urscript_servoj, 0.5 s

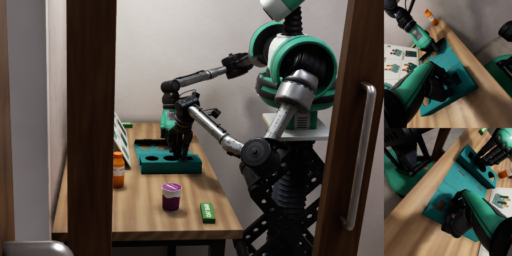R joints 39 61 -55 105 81 -72 -62, 387 -248 18, 2 -29 -96, -10 95 -29, 12, tips 16 30 103, 17 69 108, 6 43 74, -10 41 66, -22 39 59. L joints 28 27 -46 113 53 -79 -29, 357 -2 58, 0 8 -100, -11 99 8, 14, tips 15 -32 125, 21 -62 125, 4 -61 125, -12 -62 121, -28 -65 109. Torso joints 299. Base. Camera 467 1771 699, -7 -95 -29, -100 6 6
servoj([0.6887, 1.0657, -0.9654, 1.8246, 1.4186, -1.2550, -1.0886]) # right
rq_move(224) # right
set_thumb([0.016, 0.030, 0.103]) # right
set_index([0.017, 0.069, 0.108]) # right
set_middle([0.006, 0.043, 0.074]) # right
set_ring([-0.010, 0.041, 0.066]) # right
set_little([-0.022, 0.039, 0.059]) # right
servoj([0.4899, 0.4710, -0.8011, 1.9762, 0.9286, -1.3835, -0.5110]) # left
rq_move(217) # left
set_thumb([0.015, -0.032, 0.125]) # left
set_index([0.021, -0.062, 0.125]) # left
set_middle([0.004, -0.061, 0.125]) # left
set_ring([-0.012, -0.062, 0.121]) # left
set_little([-0.028, -0.065, 0.109]) # left
set_torso([0.299])
set_base([0.000, 0.000, 0.0000])

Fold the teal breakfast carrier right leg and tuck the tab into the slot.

servoj([0.6586, 1.0925, -0.9120, 1.7161, 1.5922, -1.2397, -1.2953]) # right
rq_move(237) # right
set_thumb([0.017, 0.032, 0.105]) # right
set_index([0.017, 0.063, 0.106]) # right
set_middle([0.006, 0.043, 0.071]) # right
set_ring([-0.010, 0.041, 0.063]) # right
set_little([-0.021, 0.039, 0.056]) # right
servoj([0.4854, 0.4675, -0.8157, 1.9541, 0.9085, -1.3753, -0.5165]) # left
rq_move(191) # left
set_thumb([0.015, -0.032, 0.124]) # left
set_index([0.021, -0.081, 0.128]) # left
set_middle([0.003, -0.061, 0.126]) # left
set_base([0.000, 0.000, 0.0002])
